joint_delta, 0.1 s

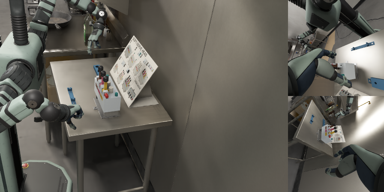R joints 129 104 90 112 83 -42 -139, 341 -383 1119, 34 16 -93, 30 91 27, 28, tips 13 11 104, 13 67 106, 5 37 62, -8 34 55. L joints 168 31 -13 110 -17 -71 -127, 380 277 1119, 19 -11 -98, 53 85 0, 81, tips 13 10 103, 20 -89 104, 5 -90 105, -9 -34 55. Torso joints 766. Base. Camera 450 -1409 1954, 12 82 -56, 99 -8 10

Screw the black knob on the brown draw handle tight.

R500498500498501500500501t500500500i500499500m500500499r500500500 L523488386510360540597500t500500500i500500500m500500500r500500500 T499 B500500500
